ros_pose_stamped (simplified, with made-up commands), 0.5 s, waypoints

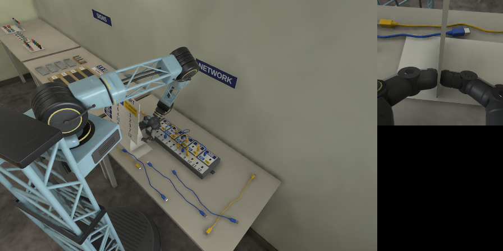R 475 36 52, -73 24 -64, 31 95 0, 0, tips 0 -13 157, 30 94 176, 0 8 159, -30 94 176. Base. Camera -250 -558 1050, 68 26 -69, 41 -91 6
pose: {position: {x: 0.4754, y: 0.0355, z: 0.0525}, orientation: {x: -0.144, y: -0.894, z: -0.066, w: 0.420}}
gripper: {position: 0.0000}
thumb: {thumb_x: 0.0000, thumb_y: -0.0131, thumb_z: 0.1574}
index: {index_x: 0.0303, index_y: 0.0940, index_z: 0.1760}
middle: {middle_x: 0.0000, middle_y: 0.0082, middle_z: 0.1595}
ring: {ring_x: -0.0303, ring_y: 0.0938, ring_z: 0.1761}
base: {forward: 0.0000, left: 0.0000, turn_left: 0.000}

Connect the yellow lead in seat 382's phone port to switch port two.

pose: {position: {x: 0.4580, y: 0.0458, z: 0.0524}, orientation: {x: -0.143, y: -0.894, z: -0.065, w: 0.420}}
thumb: {thumb_x: 0.0000, thumb_y: -0.0087, thumb_z: 0.1554}
index: {index_x: 0.0303, index_y: 0.0941, index_z: 0.1759}
middle: {middle_x: 0.0000, middle_y: 0.0007, middle_z: 0.1556}
ring: {ring_x: -0.0303, ring_y: 0.0940, ring_z: 0.1760}
